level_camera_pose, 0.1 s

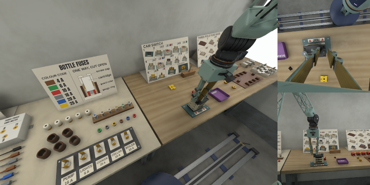R 369 476 411, 0 100 0, -98 0 -21, 34. Base. Camera 602, 0 72 69, 100 0 0
R592619353500600500402500479034 B500500500

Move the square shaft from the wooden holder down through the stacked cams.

R592616353500600500402500479035
